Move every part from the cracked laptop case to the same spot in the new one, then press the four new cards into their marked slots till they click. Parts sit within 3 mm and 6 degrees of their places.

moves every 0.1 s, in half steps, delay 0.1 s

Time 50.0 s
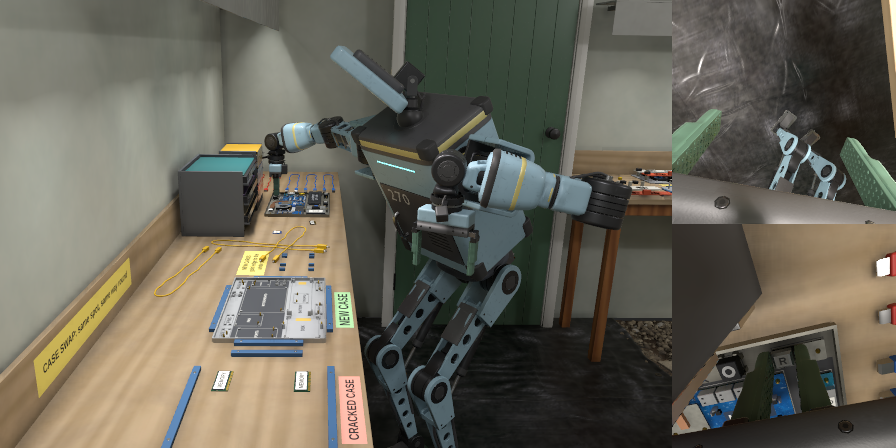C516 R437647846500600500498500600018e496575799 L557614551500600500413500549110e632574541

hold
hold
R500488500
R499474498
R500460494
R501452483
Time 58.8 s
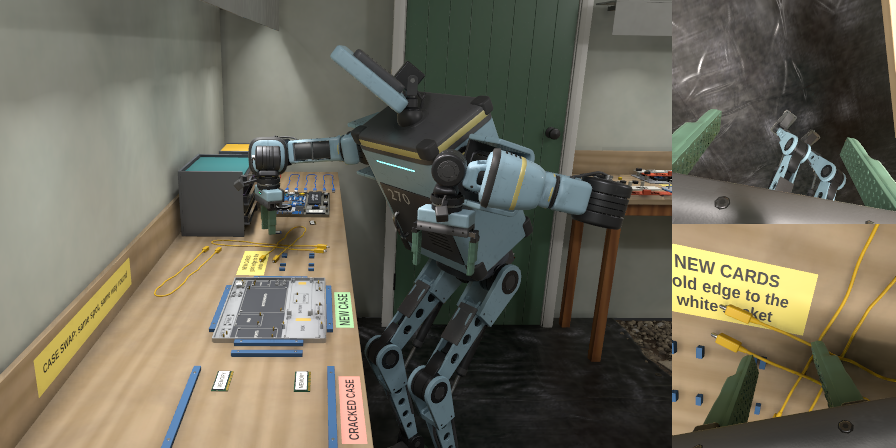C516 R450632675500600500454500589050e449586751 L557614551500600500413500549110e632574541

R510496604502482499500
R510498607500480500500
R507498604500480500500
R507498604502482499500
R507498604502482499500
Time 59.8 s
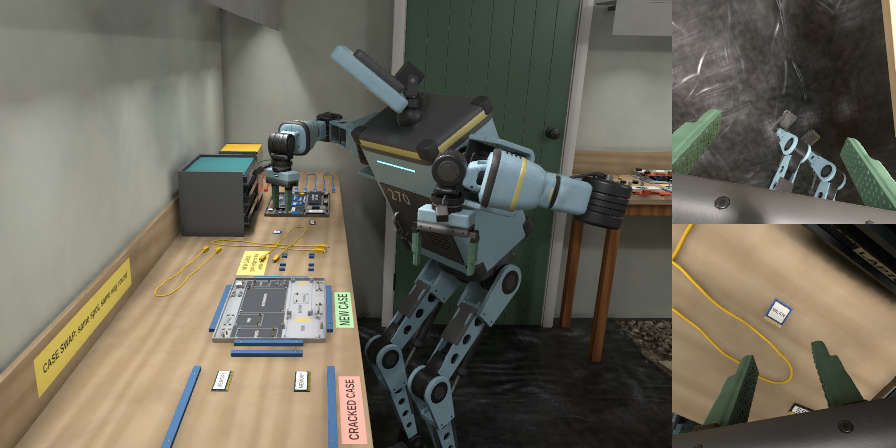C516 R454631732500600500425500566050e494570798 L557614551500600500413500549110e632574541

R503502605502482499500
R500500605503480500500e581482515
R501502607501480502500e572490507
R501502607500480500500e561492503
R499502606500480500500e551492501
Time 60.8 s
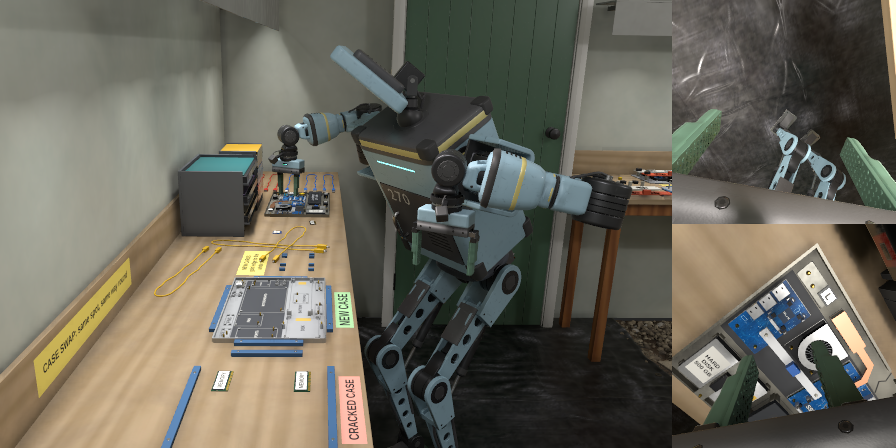C516 R455632791500600499407500536050e529563804 L557614551500600500413500549110e632574541

R493506606503480500500e496510501
R495506605500480500500e487520503
R495508605500482500500
R492508604503482500500
R490508603503480500500
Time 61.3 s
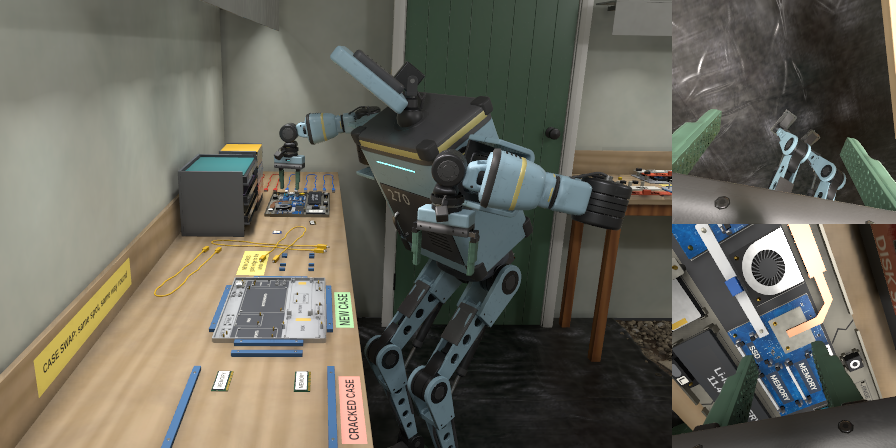C516 R453634820500600499402501519050e527566805 L557614551500600500413500549110e632574541

R489508601500480500500
R489510601500482500500
R490514587503484500500
R492522565503486500500
R493526541
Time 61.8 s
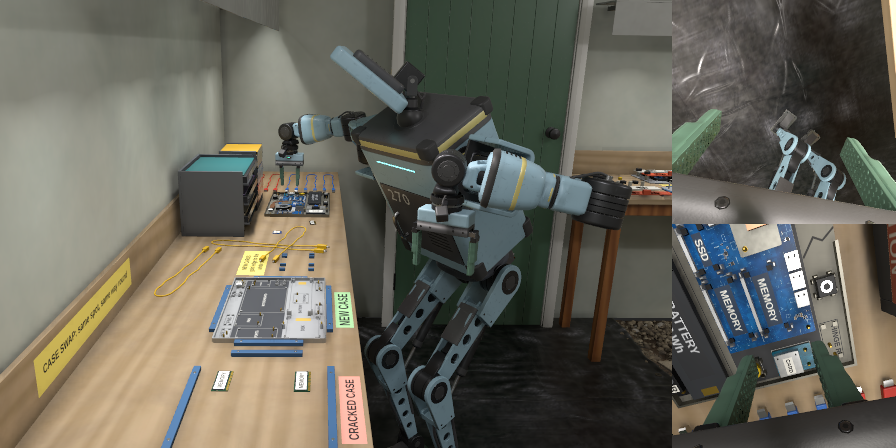C516 R451637847500600499400500502050e513571804 L557614551500600500413500549110e632574541

R494524518
R497516505
hold
R499502498500498500500
hold
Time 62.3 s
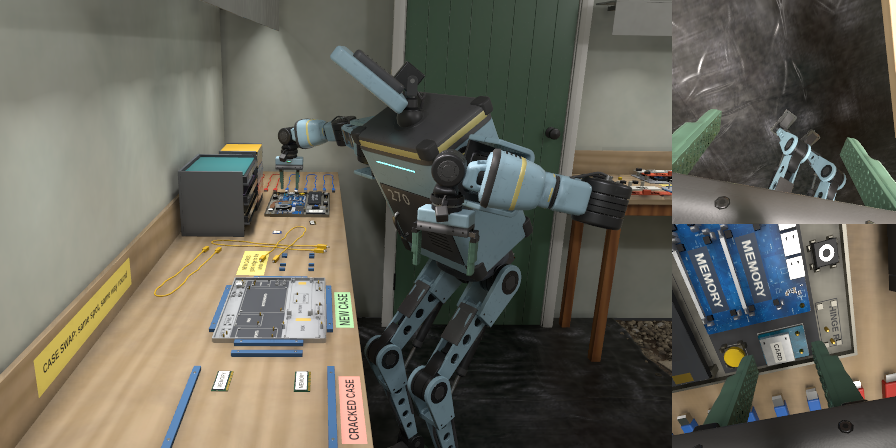C516 R450642853500600500400500499050e507574803 L557614551500600500413500549110e632574541

R500500500
hold
R500506500
R500518500
R499524498500502500500
R499524498
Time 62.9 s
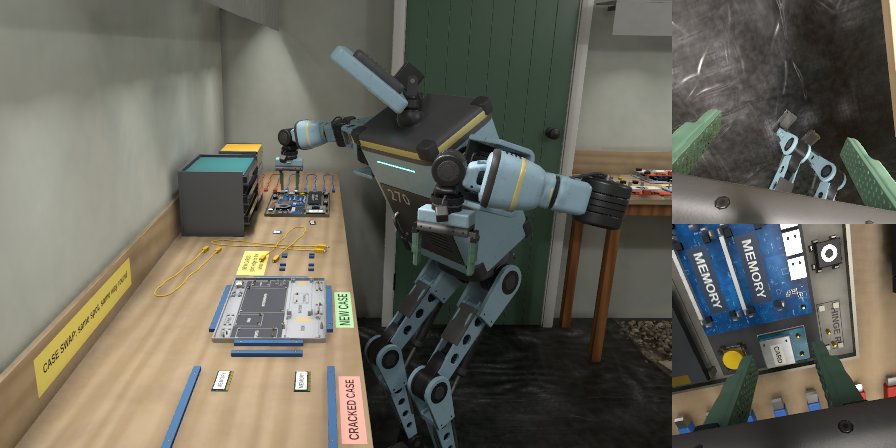C516 R450644853500600500400500498050e507575803 L557614551500600500413500549110e632574541

R500520500
R500516500
R500510500
R500504500
hold
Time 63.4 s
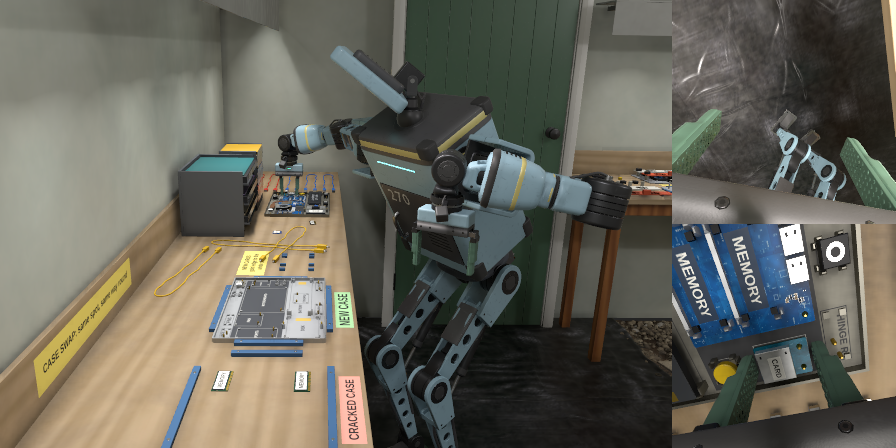C516 R450649852500600499400500499050e506577802 L557614551500600500413500549110e632574541

R500500500500500500491
hold
hold
hold
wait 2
R500488500
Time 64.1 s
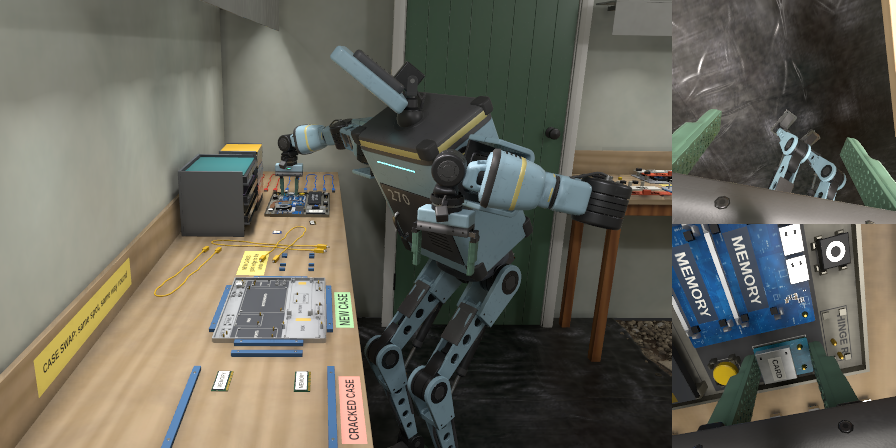C516 R450649852500600499400500499046e505577802 L557614551500600500413500549110e632574541

R500474500
R500460494
R501452483
R501464455
R500480426
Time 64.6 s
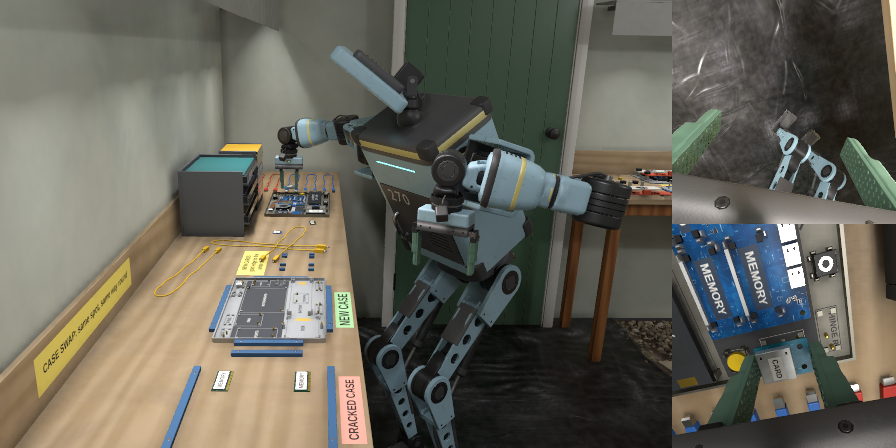C516 R450640850500600500400500499046e509573803 L557614551500600500413500549110e632574541

R499486406
R498488396e548484504
R500490392e541488502
R500492392e527488501
R500492392e523488499
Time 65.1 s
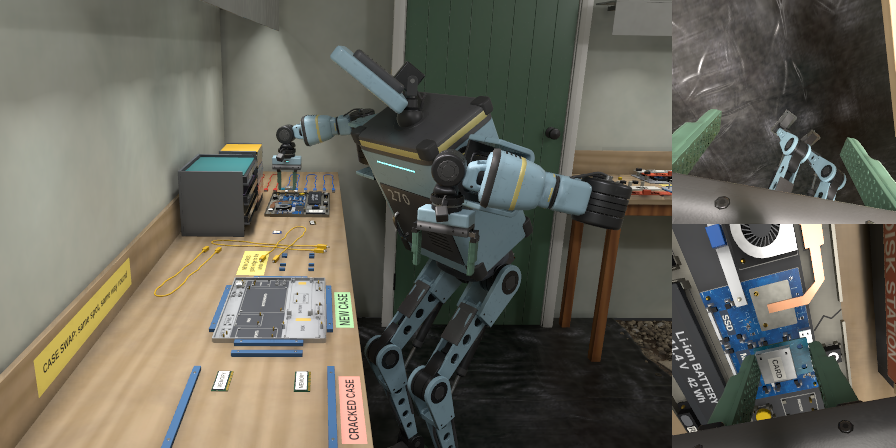C516 R450636823500600500400500499046e523567805 L557614551500600500413500549110e632574541

R500492392497498500500e510492499
R499494391e504492499
R500494392e497496500
R500494392
R499494393
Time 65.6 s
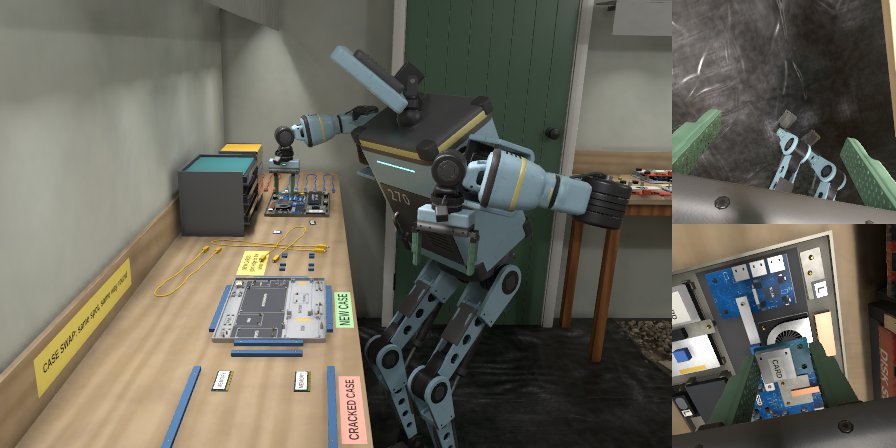C516 R450634794500600500400500498046e525565804 L557614551500600500413500549110e632574541

R499496393
R500496392e465506499
R500496392e455510496
R500496392e444512493
R500496392e437514491
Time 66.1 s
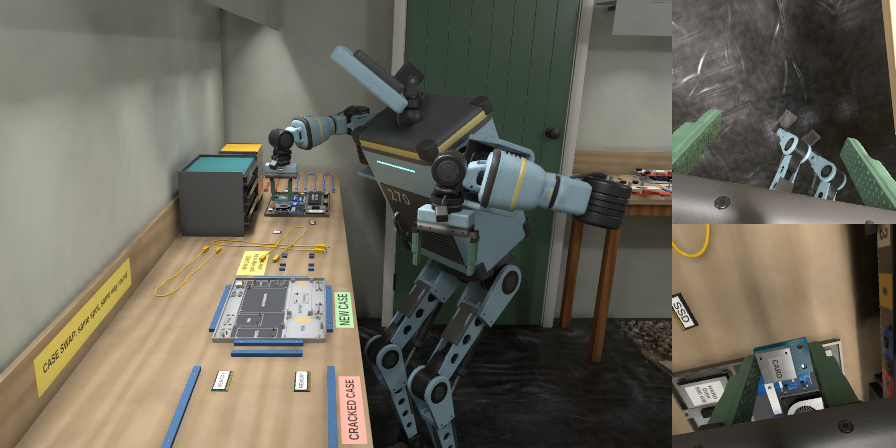C516 R450633764500600500400500498046e517565804 L557614551500600500413500549110e632574541

R499496393e427516486
R500498392e421518481
R500498392e414522473
R500500392
R501498394
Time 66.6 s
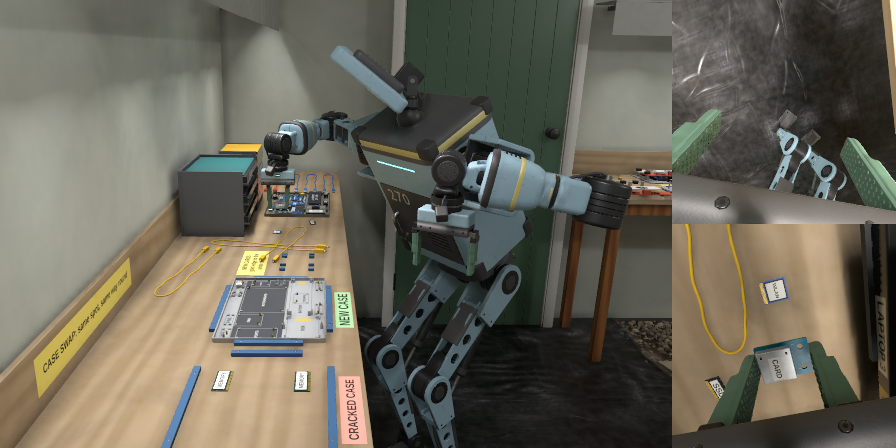C516 R451632735500600500400500498046e496570799 L557614551500600500413500549110e632574541

R500500392
R500500392
R500500392
R501502394
R501502394e421524410
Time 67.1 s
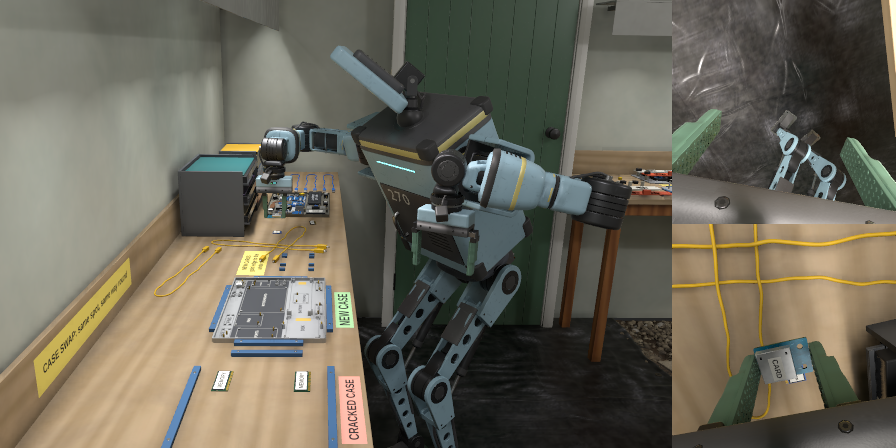C516 R451632705500600501400500498046e470578783 L557614551500600500413500549110e632574541

R500502392
R500502392
R501504394500498500500
R500504392
R501504394e464510394
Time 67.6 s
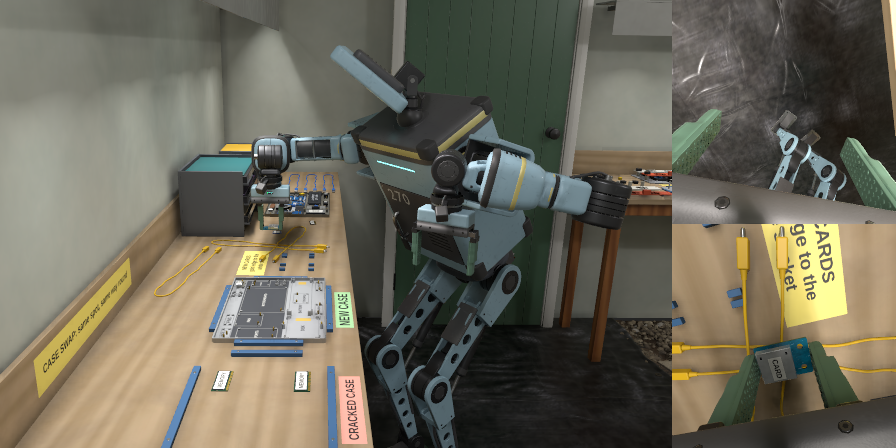C516 R451633676500600501400500497046e451585755 L557614551500600500413500549110e632574541

R501504394e473506394
R501504394e481506395
R501506394e488504397
R500506392
R499506393
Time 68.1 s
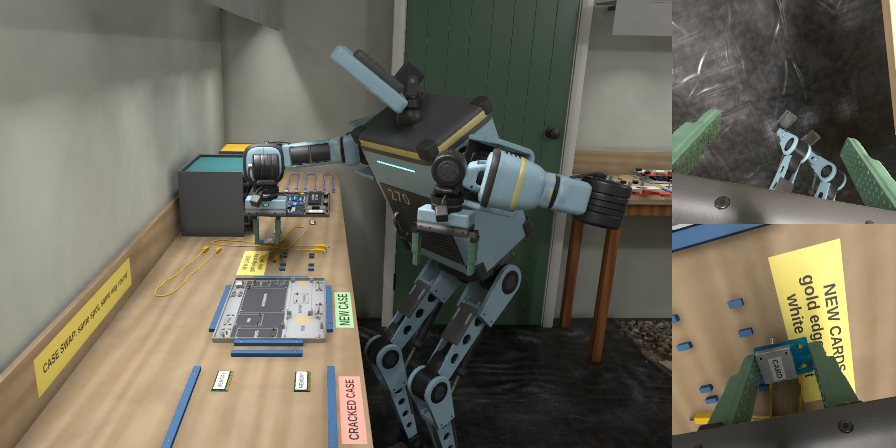C516 R451634646500600501400500497046e444587725 L557614551500600500413500549110e632574541

R500508395
R501508397
R500508398
R500514413
R501524436
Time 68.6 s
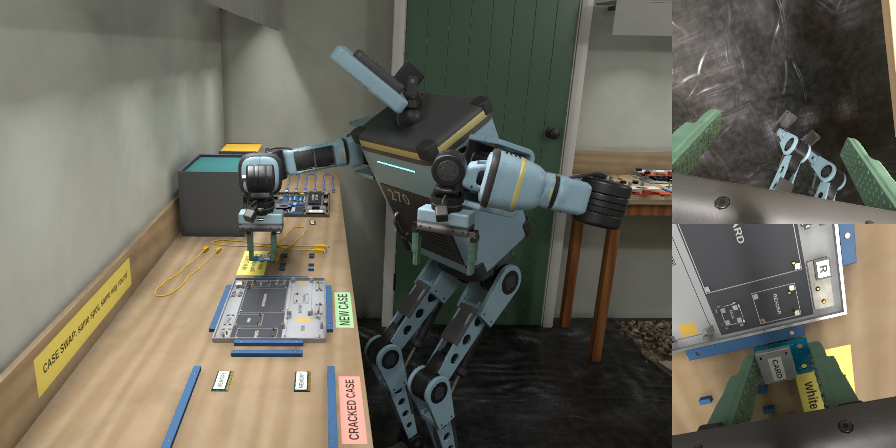C516 R452636618500600501400500497046e448588696 L557614551500600500413500549110e632574541

R499528462
R498524486
R499514498
hold
R500500500
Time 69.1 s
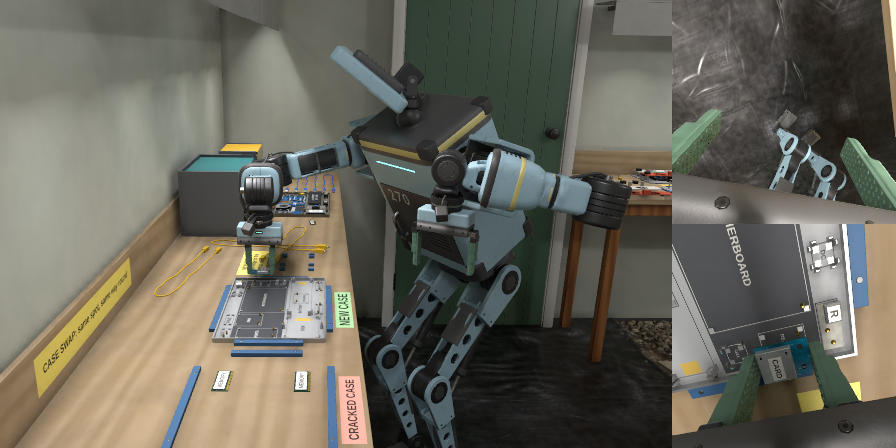C516 R452642611500600501400500497046e452590687 L557614551500600500413500549110e632574541

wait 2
R500508500
R500516500
R500520500
R500520500e500502503
R500518500
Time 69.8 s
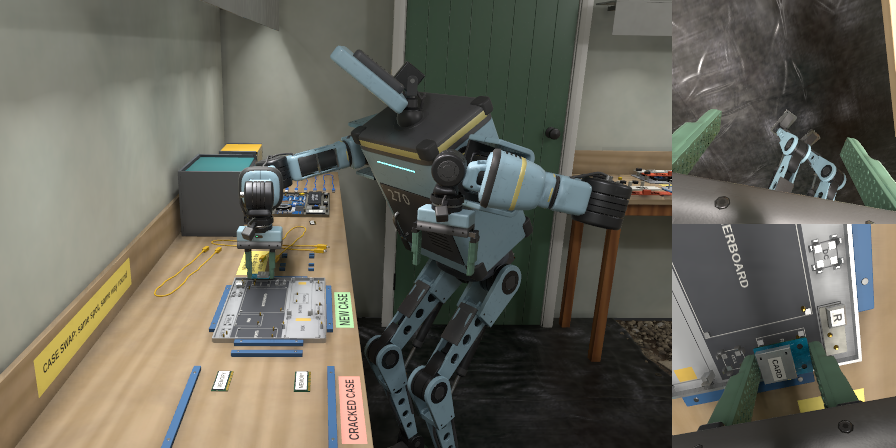C516 R452645611500600501400500497046e452592688 L557614551500600500413500549110e632574541

R500514500
R500514500
R500512500
hold
R500502500
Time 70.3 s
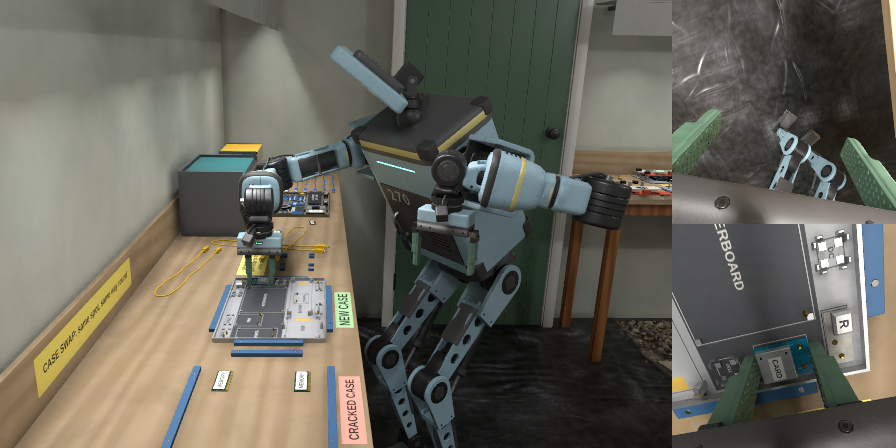C516 R452649611500600501400500497046e453593688 L557614551500600500413500549110e632574541

hold
hold
R500500500500498500510
R500500500500498500504
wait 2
R500498500
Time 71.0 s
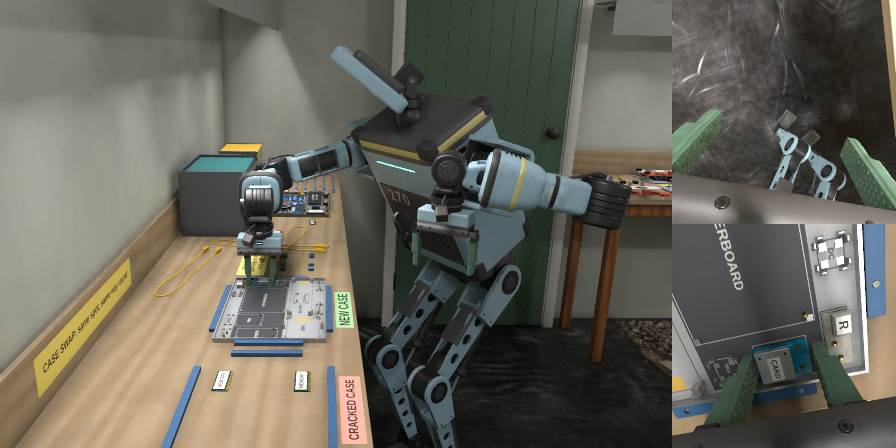C516 R452649611500600501400500496050e453593687 L557614551500600500413500549110e632574541

R500486500
R501472502
R500456506
R501452520
R501462557
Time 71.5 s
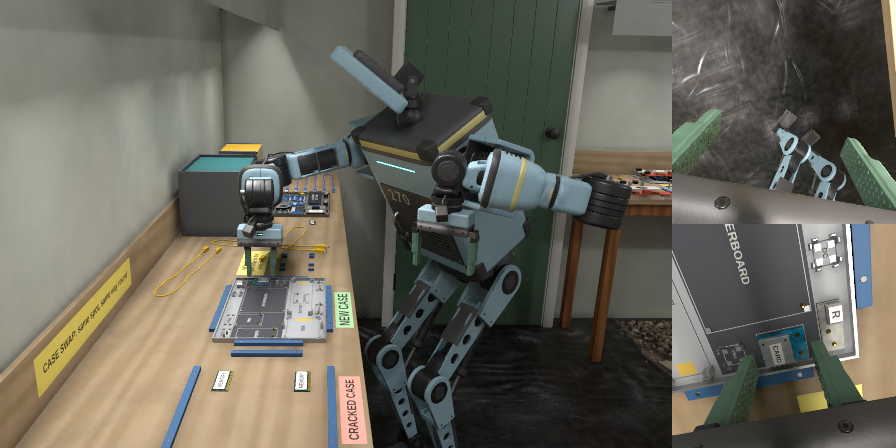C516 R452641612500600501400500496050e452591688 L557614551500600500413500549110e632574541

R504478591499502498477
R504488607e472498603
R504490607e479494605
R506490605
R507492607
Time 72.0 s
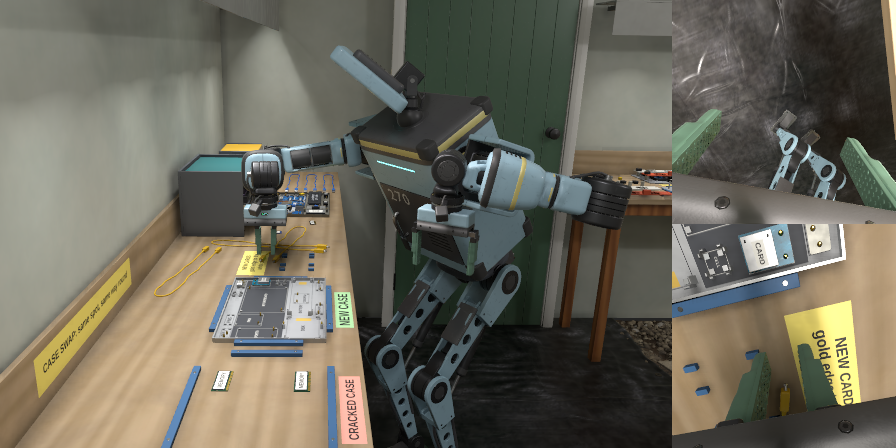C516 R453636637500600500400500497027e445589711 L557614551500600500413500549110e632574541

R506492608
R504492610
R506492608
R504492607
R506494608e532480609
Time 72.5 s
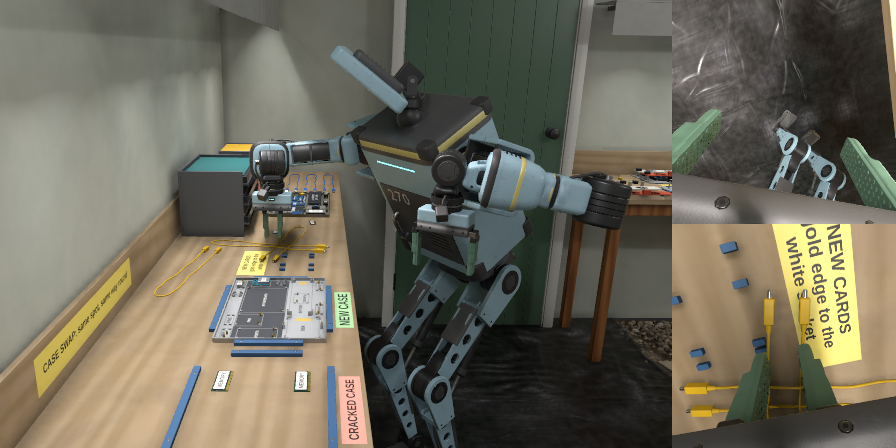C516 R454633666500600499400500497027e446588740 L557614551500600500413500549110e632574541

R506494608e542478611
R504494607e552476611
R506494608
R504494607
R504496607
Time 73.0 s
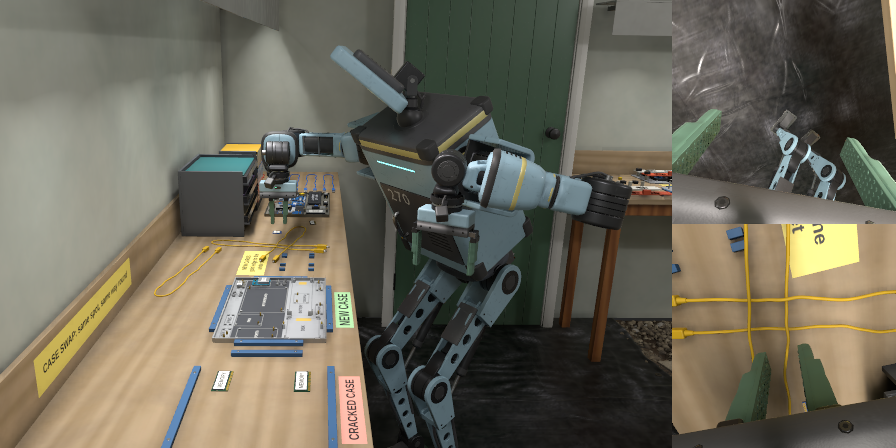C516 R455632696501600500400501497027e459582770 L557614551500600500413500549110e632574541

R506496608501500502500
R506496608
R504496607
R504498607e610470561
R504498607e608474547
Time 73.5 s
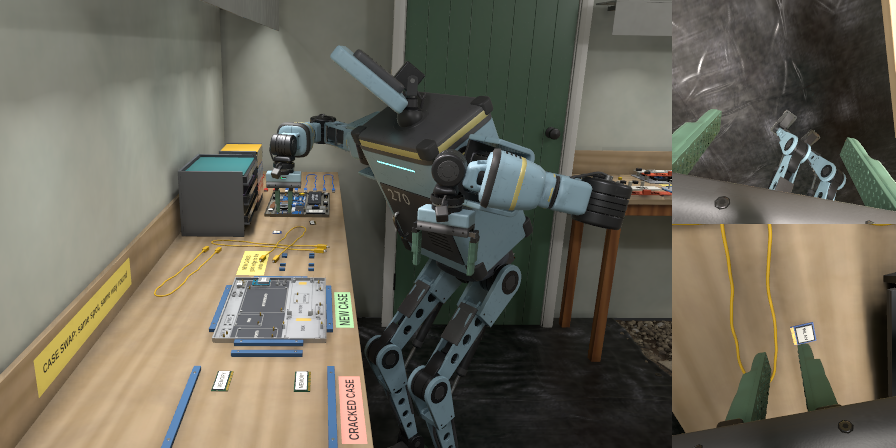C516 R457631725500600500400500497027e485572794 L557614551500600500413500549110e632574541

R504498610
R506500608
R507500607
R506500608e587484510
R504500607e575492505
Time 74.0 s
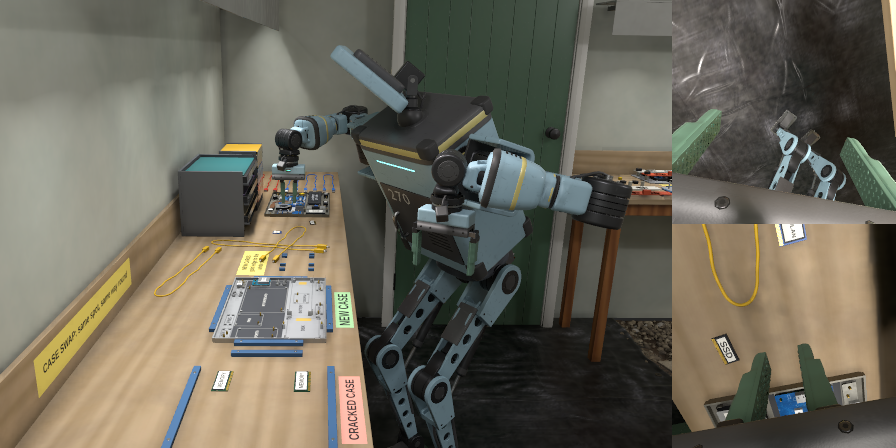C516 R458631755500600499400500497027e515564804 L557614551500600500413500549110e632574541

R506500608e567492501
R506502608e554494499
R504504607e543498498
R504502607503502500500e534498497
R504502607e527502498
